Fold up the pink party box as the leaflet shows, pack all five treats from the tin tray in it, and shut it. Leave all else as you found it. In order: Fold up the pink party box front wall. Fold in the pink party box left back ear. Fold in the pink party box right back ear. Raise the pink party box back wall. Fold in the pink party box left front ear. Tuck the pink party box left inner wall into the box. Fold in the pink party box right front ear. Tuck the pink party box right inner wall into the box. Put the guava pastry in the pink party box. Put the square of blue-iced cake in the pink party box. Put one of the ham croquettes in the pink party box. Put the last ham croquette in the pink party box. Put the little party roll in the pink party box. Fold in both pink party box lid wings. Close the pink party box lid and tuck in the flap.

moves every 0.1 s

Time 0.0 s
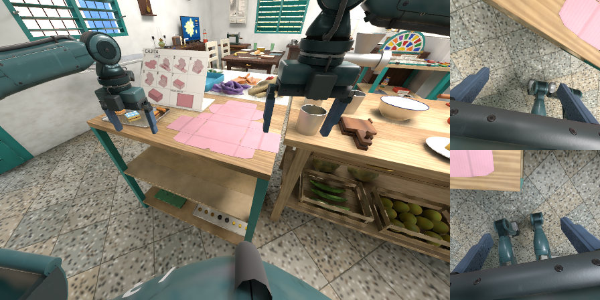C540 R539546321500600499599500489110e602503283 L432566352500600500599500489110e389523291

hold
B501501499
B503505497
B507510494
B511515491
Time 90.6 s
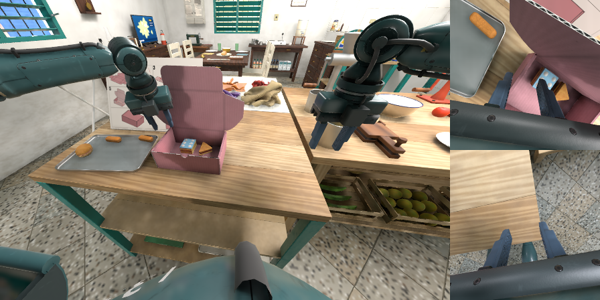C540 R564561326500600500599500489045e617512274 L447567360502596527595490531040e392519293

L455499495495468492500e481504481
L459500498495468492500e485506485
L464503501495468493500e490506490
L469506507495469493500e495505495
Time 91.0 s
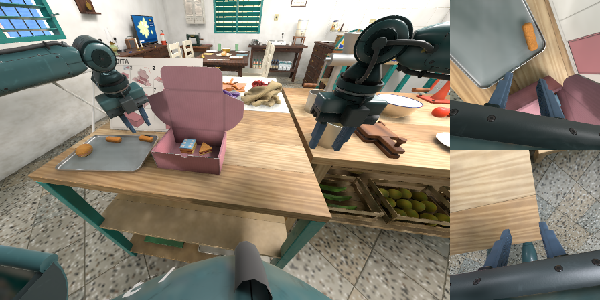C540 R564561326500600500599500489045e617512274 L429567359502598521567484572040e386521286

L472509514496470493500e501503503
L480515526496473494500
L492522539497477495500
L501520536498485497500
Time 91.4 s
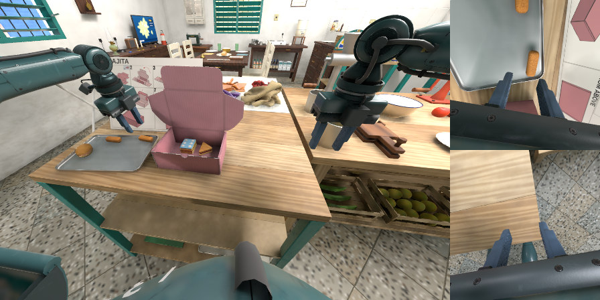C540 R564561327500600500599500489045e617512274 L421573370504599516530484594040e390523292

L502510518499494499500
L501501504501499500500
hold
hold
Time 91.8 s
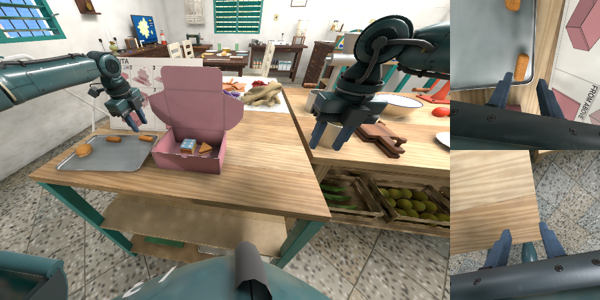C540 R564561327500600500599500489045e617512274 L421576375504599515525484596040e393524296

hold
L500514502
L500526503
L500527502
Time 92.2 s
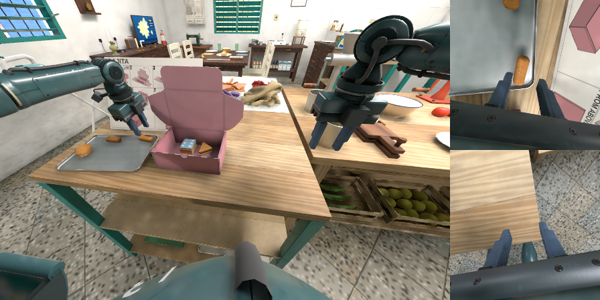C540 R564561326500600500599500489045e617512274 L421581375504599515525484596040e393526296

L501520500
L500517500
L500515501e501501501
L500510500e501500501
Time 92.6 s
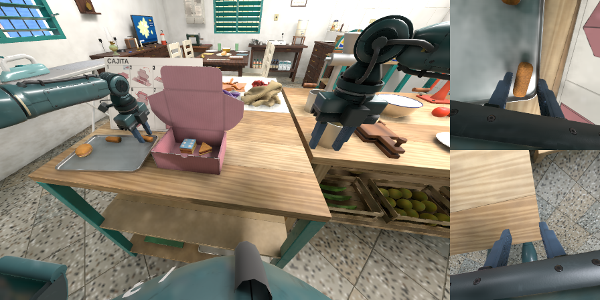C540 R564561326500600500599500489045e617512274 L421590375504599515525484596040e393528297

hold
hold
L499500500500500500497
L499500500500500500496
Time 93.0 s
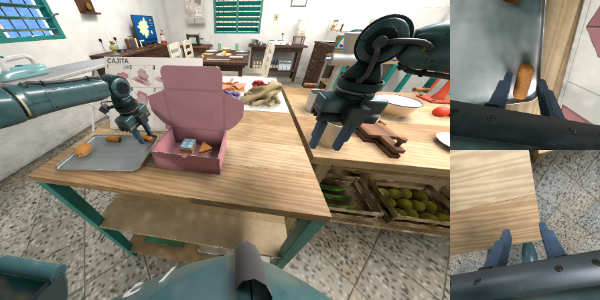C540 R564561327500600500599500489045e617511274 L421590375504599515525484595037e393528297

hold
L500500500500499500497
hold
L500500500500500500497
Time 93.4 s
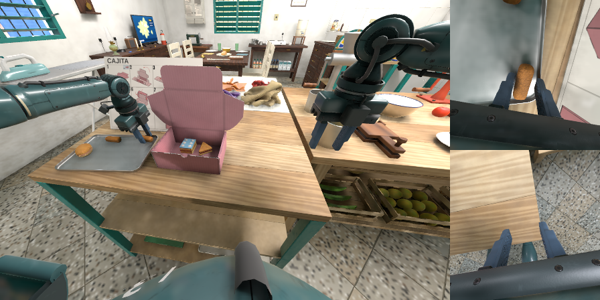C540 R564561327500600500599500489045e617511274 L421590376504599516524484596033e393528297

hold
L500500500500500500497
hold
L500500500500500500497
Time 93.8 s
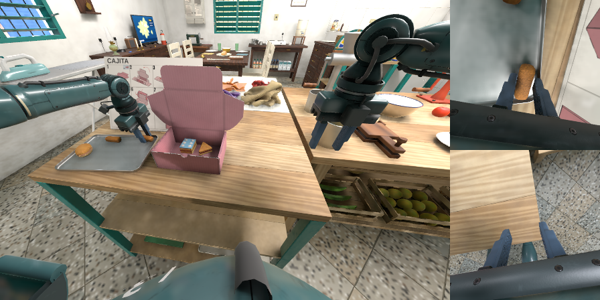C540 R564561327500600500599500489045e617511274 L421590376504599516524484596027e393528297

hold
hold
L500500500500500500497
hold
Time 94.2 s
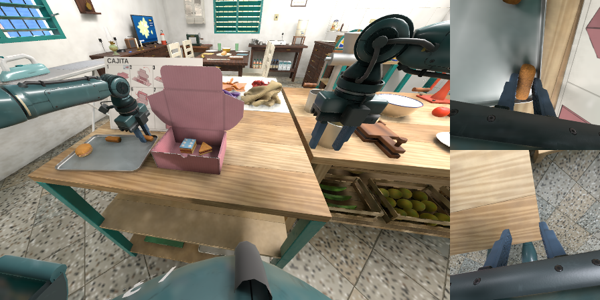C540 R564561327500600500599500489045e617511274 L421590376504599516524484596023e393528297

hold
hold
L500499500
L500498500
L500497500
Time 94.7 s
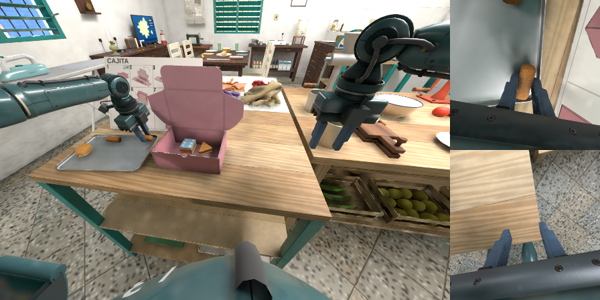C540 R564561326500600500599500489045e617511274 L421589375504599515524484596022e393528297

L500496500
L500496500
L500496500
L500496500
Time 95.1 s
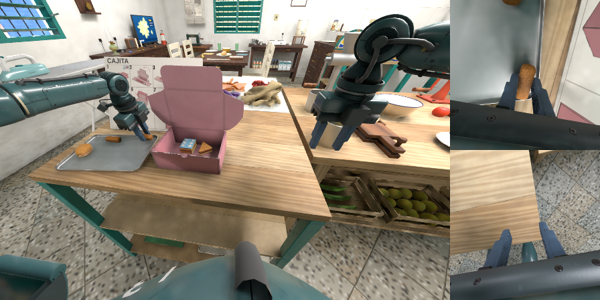C540 R564561326500600500599500489045e617511274 L421588375504599515524484596022e393528296

L501493500
L501476497500502500500
L502460491499505501500
L505463477499515502500
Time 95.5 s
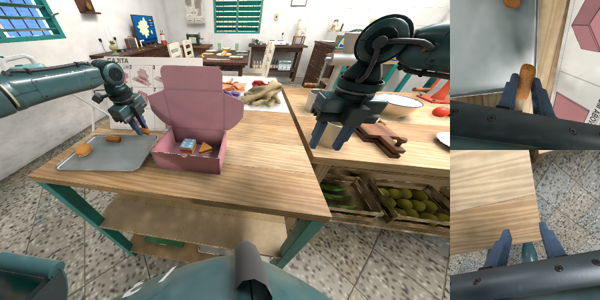C540 R564561326500600500599500489045e617511274 L421578374504599515528484595022e392525295

L508474465498525502500e485491481
L510482460497530503500e484495480
L514485460497532503500e487497483
L522489465498532503500e493497490
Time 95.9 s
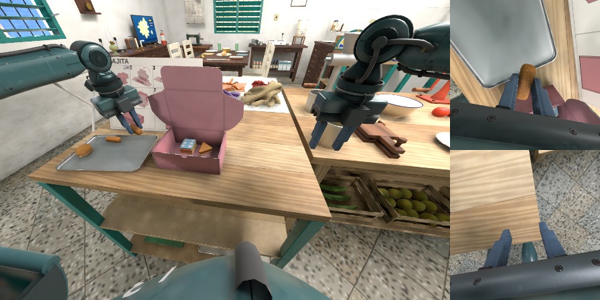C540 R564561327500600500599500489045e617512274 L426569357505599510565489575022e386522287

L530493472497532503500e501495499
L532496482497532503500
L530499489497531503500
L531502494497531503500
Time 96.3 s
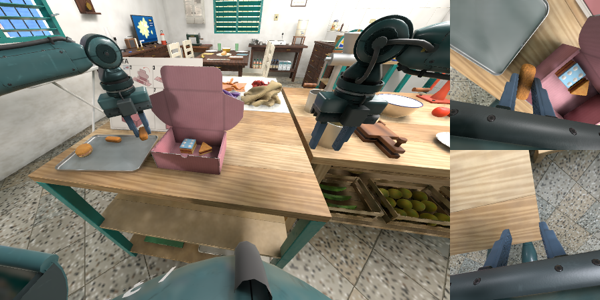C540 R564561326500600500599500489045e617512274 L439567349504600505593495537022e388520289

L534502497498531503500
L538503500498531503500
L537504501498529502500e526493521
L523503501498518501500
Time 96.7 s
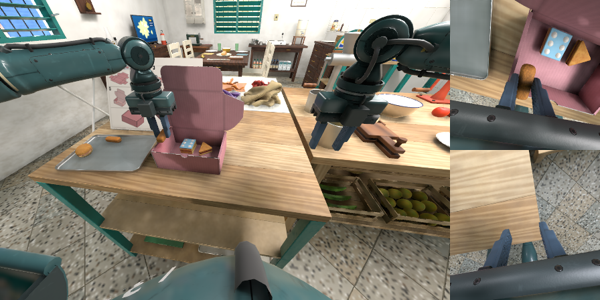C540 R564561326500600500599500489045e617511274 L455568348501600500600499492022e398518298

L507501500
hold
L500500500
L500503501
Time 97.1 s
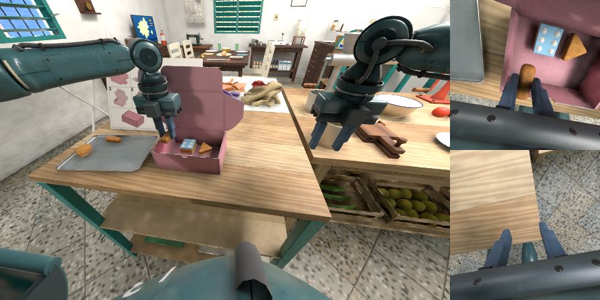C540 R564561326500600500599500489045e617512274 L457569348500600499599500487022e400518300

L499518501
L499534500
L499541500
L499540500
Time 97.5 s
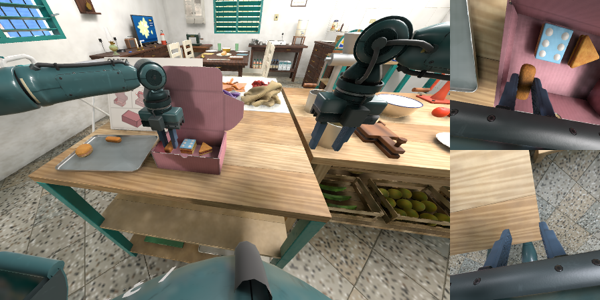C540 R564561326500600500599500489045e617512274 L456581349500600499599499487022e399523300

L500531500e500508502
L500521500501500500500e500505501
L500510500
hold
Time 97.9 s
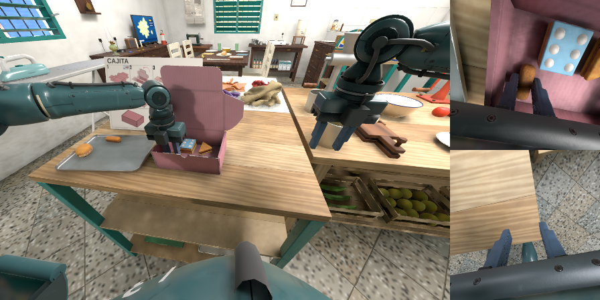C540 R564561326500600500599500489045e617511274 L456591349500600500599500487022e398526301

hold
hold
L500500500500500500510
hold
hold
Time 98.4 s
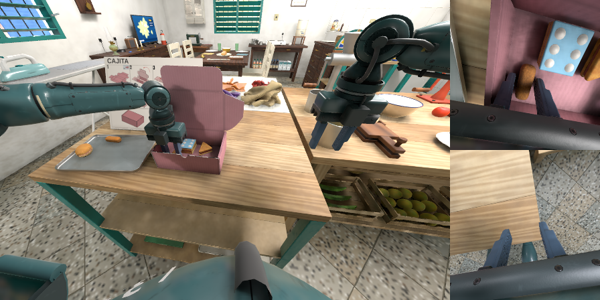C540 R564561327500600500599500489045e617511274 L456591349500600500599500487032e398526301

hold
L500486500
L500463500
L496449501500497500508
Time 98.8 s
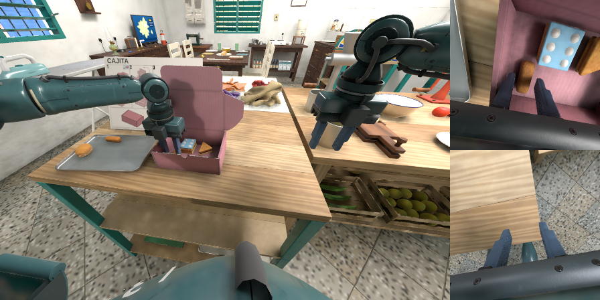C540 R564561326500600500599500489045e617511274 L456583349501600500599500487032e398524300

L487451501500493500500e495482490
L473465502501485499500e487489485
L459481504502475498500e478498479
L449494506502468497500e474505476
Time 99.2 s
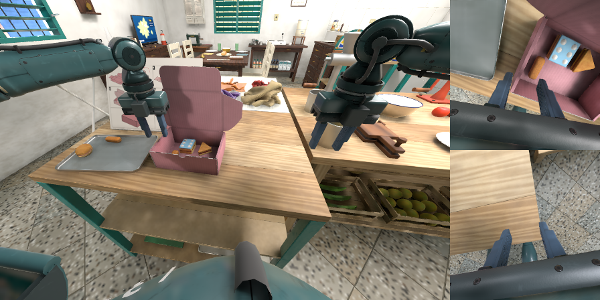C540 R564561327500600500599500489045e617512274 L445568350502600502600498510040e393519294

L445499508502467497500e476509477
L445501512502469497500e481509480
L447504517502470497500e487508486
L451507520502470498500e492507492
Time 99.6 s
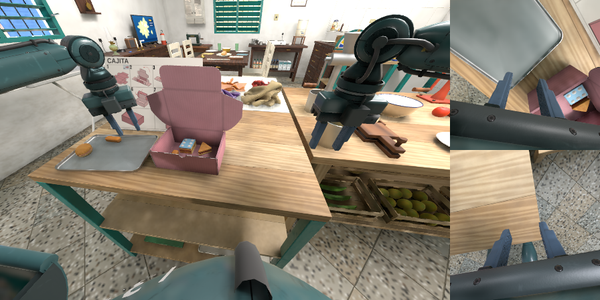C540 R564561326500600500599500489045e617511274 L422567355505600507583492555040e384523285

L456509521502469498500e496506497
L460509523502468498500e500503501
L460510525502467498500
L459511527503467498500
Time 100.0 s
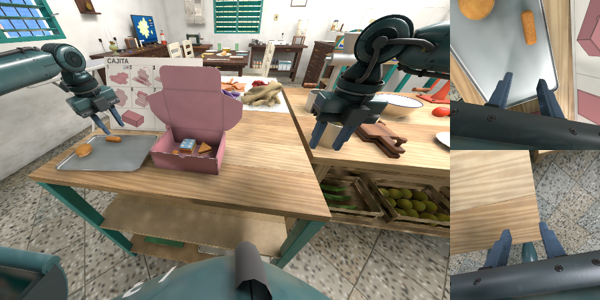C540 R564561327500600500599500489045e617511274 L403572364504599511548488587040e384525285

L457513529503467497500
L466510523502475498500
L484505512501488500500
hold
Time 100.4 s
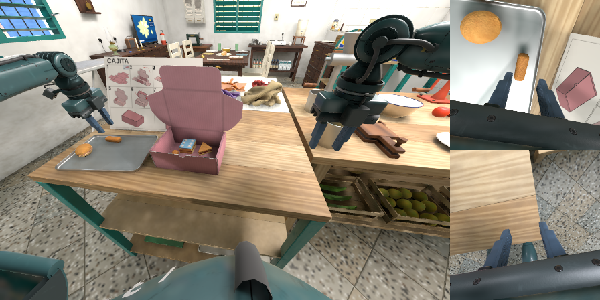C540 R564561326500600500599500489045e617511274 L389576373503599515514485598040e387527290

L501500501501500500500
hold
hold
L501499500
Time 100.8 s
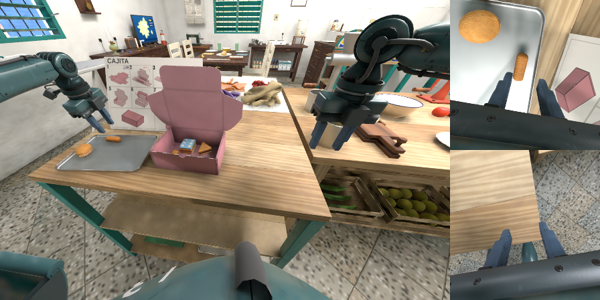C540 R564561326500600500599500489045e617511274 L389576374503599516513484598040e387527290

hold
L501499500
hold
hold
L501500500
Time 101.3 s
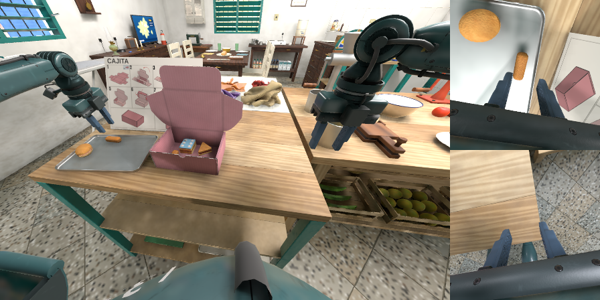C540 R564561327500600500599500489045e617511274 L389575374502599516514484598040e387527290

hold
L500502500
L499513501
L499525502500499500500
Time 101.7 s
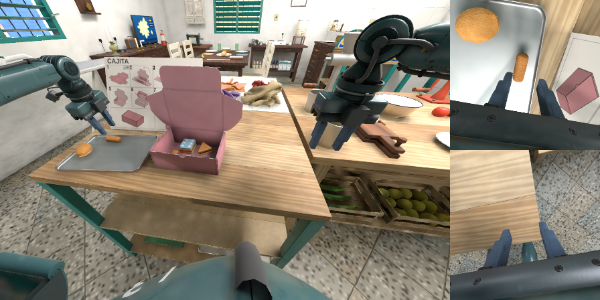C540 R564561327500600500599500489045e617511274 L389579374502599516513484598040e387528290

L499526501
L499520500
L500517500e500502501
L500516500
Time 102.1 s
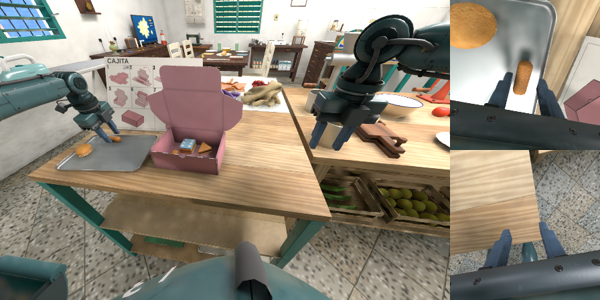C540 R564561326500600500599500489045e617511274 L389588374502599516513484598040e386530290

L500509500
hold
L500500500
L500500500500500500497
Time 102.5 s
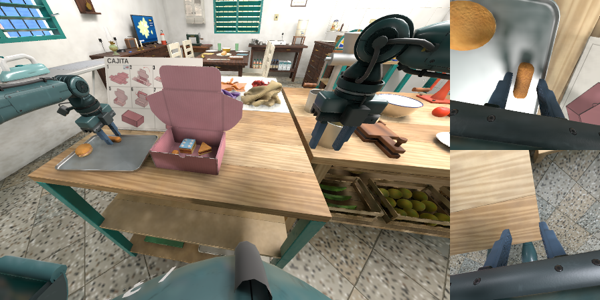C540 R564561327500600500599500489045e617511274 L389590374502599516513484598040e386531290

L500500500500500500496
hold
L500500500500500500497
hold
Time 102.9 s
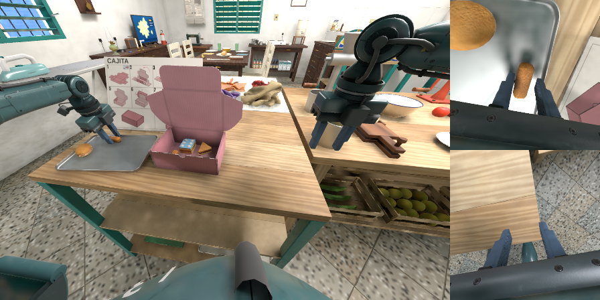C540 R564561327500600500599500489045e617511274 L389590374502599516513484598033e386531290

L500500500500500500497
hold
L500500500500500500497
hold
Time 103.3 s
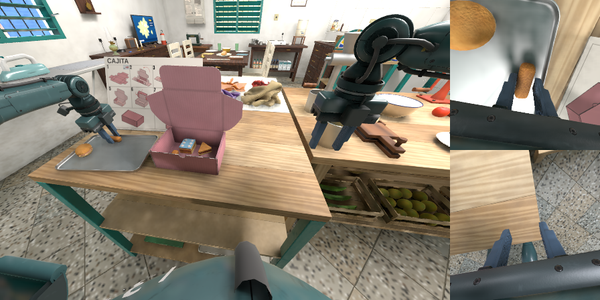C540 R564561327500600500599500489045e617511274 L389590374502599516513484598027e386531290

L500500500500500500497
hold
L500500500500500500497
hold
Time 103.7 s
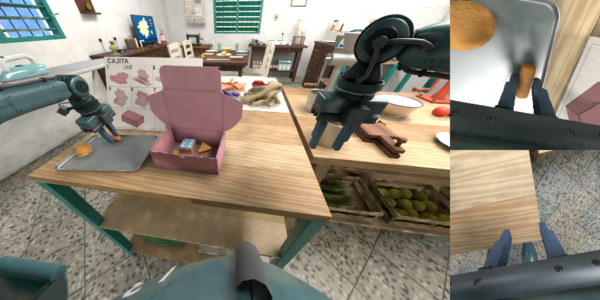C540 R564561327500600500599500489045e617511274 L389590374502599516513484598023e386531290

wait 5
L499502500
hold
hold
L499501500
L499499500
L499498500
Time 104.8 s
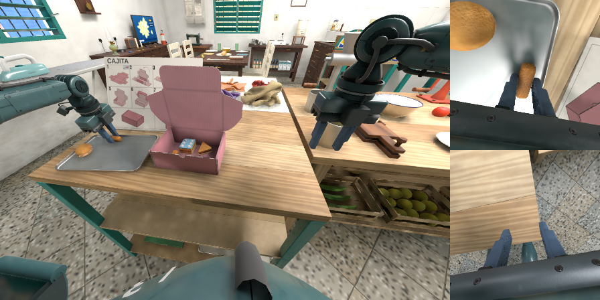C540 R564561326500600500599500489045e617511274 L389589374502599516513484598023e386531290

L500497500
L500496500
L500496500
L500496500
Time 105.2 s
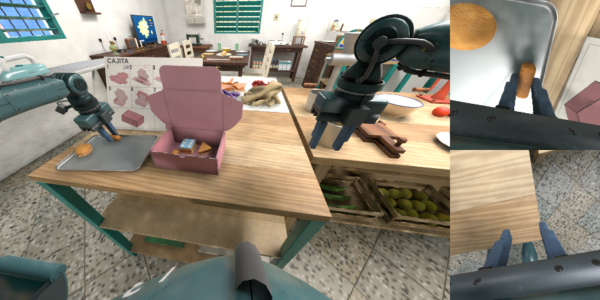C540 R564561327500600500599500489045e617511274 L389588374502599516513484598022e386530290

L501493500
L506475496499503501500
L514458490499507501500
L528463479499514501500
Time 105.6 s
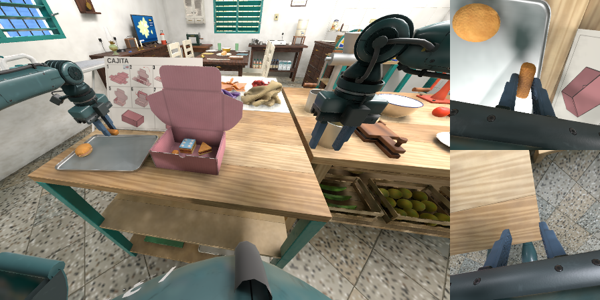C540 R564561326500600500599500489045e617511274 L392578372502599515518485597022e386527289

L541479468499520501500
L547487464498524502500e489494482
L549488463498525502500
L551490465498524502500
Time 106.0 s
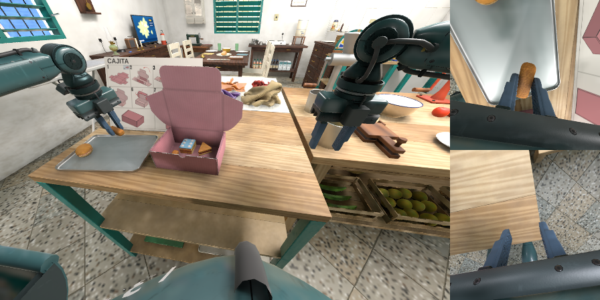C540 R564561327500600500599500489045e617511274 L408571359504599513545487588022e381525281

L552492469497524502500
L555493474497525501500
L558494477498525501500e513488514
L559497483498526502500e520485521
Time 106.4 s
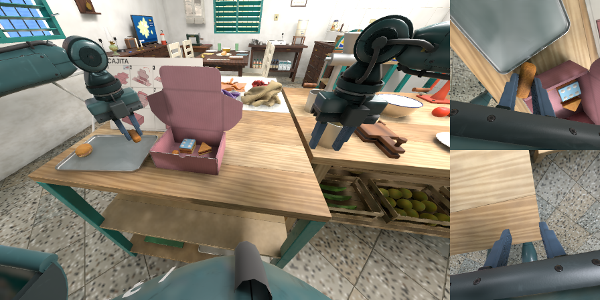C540 R564561326500600500599500489045e617512274 L435567346504600508577491563022e384522284

L560498488498527502500e527485527
L561501493497527502500e533488531
L562501496498527502500e539488532
L560503500498525502500e543491531
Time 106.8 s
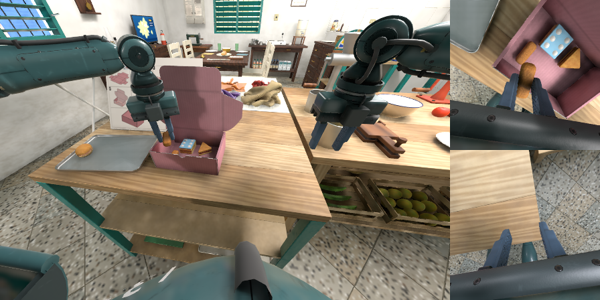C540 R564561326500600500599500489045e617511274 L461567342502600503596497527022e398516297

L560503502498524501500e547494530
L560504504498524501500e551497528
L556504504499523502500e551498523
L535503502499514501500
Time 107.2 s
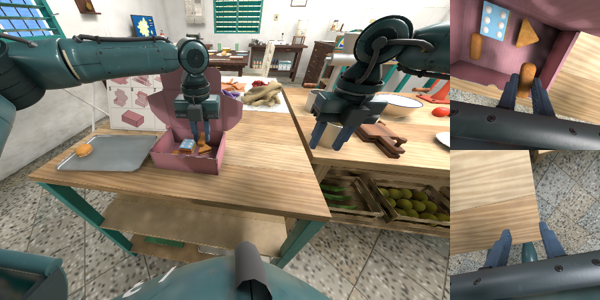C540 R564561326500600500599500489045e617511274 L487568344500600500600500491022e420514310

L511501500500505500500
hold
L499499501
hold
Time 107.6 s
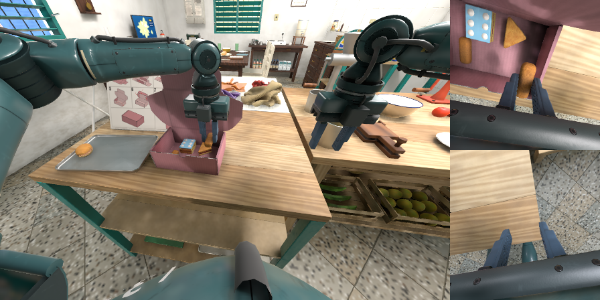C540 R564561326500600500599500489045e617511274 L490569344500600500599500486022e423514311

L499503500
L497518499
L496534498500501500500
L497541499
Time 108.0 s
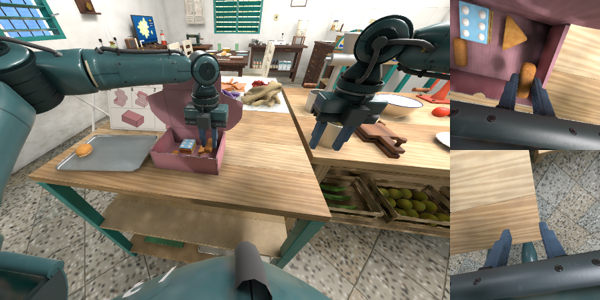C540 R564561327500600500599500489045e617512274 L489576344500600500599500486022e421518312

L499540500e498516504
L500532500e500511503
L500522500
L500511500
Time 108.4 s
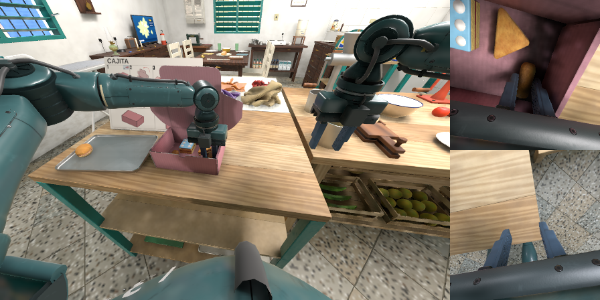C540 R564561326500600500599500489045e617512274 L489590344500600500599500486022e421523313

hold
hold
hold
L500501500500500500510
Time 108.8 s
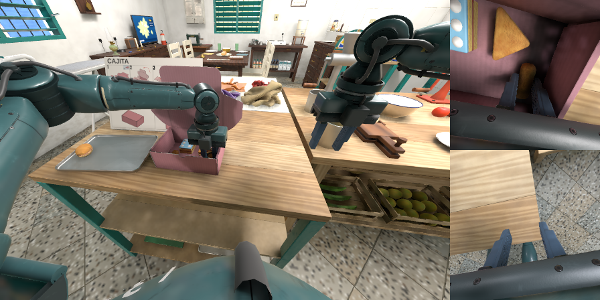C540 R564561327500600500599500489045e617512274 L489591344500600500599500486024e421524313

hold
hold
hold
L500486500
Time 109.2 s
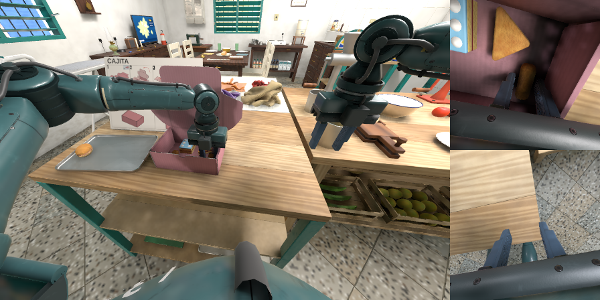C540 R564561326500600500599500489045e617512274 L489591344500600500599500486033e421524313

L500463500
L495449501500499500531
L485449501500498500500e490478489
L470462503499496500500e479484486
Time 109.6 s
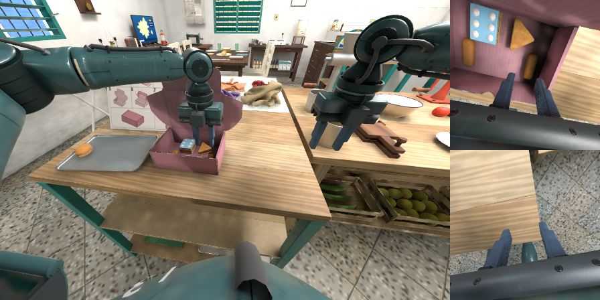C540 R564561327500600500599500489045e617511274 L484570344500600500599500488033e418516310

L455480506499494500500e468495483
L446493507500494500500e462503481
L443499507500494500500e462508480
L443501507500494501500e465508479
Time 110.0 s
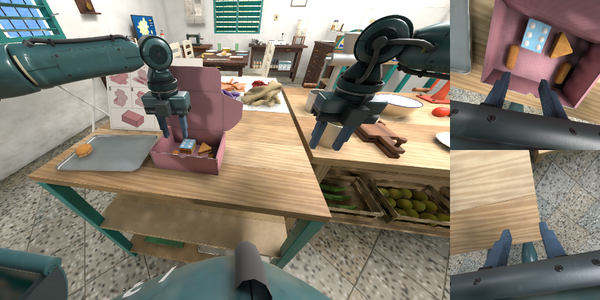C540 R564561327500600500599500489045e617512274 L461567347501600500600499497051e403517302

L443504507500493501500e469509479
L443505507500492500500e471510478
L443505507500492500500e474512479
L444505506500492501500e478511480
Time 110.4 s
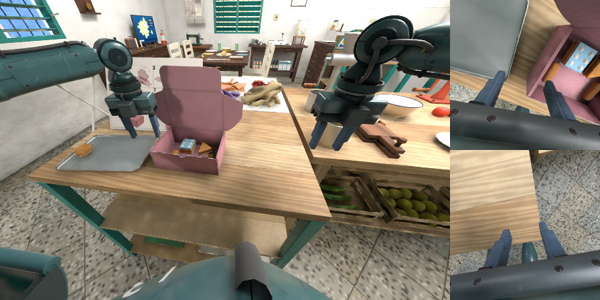C540 R564561326500600500599500489045e617512274 L436569350501600500600499509064e390521292

L444507506500492501500e481510481
L443507507500492500500e483509482
L444507507500493500500
L444507507500493501500
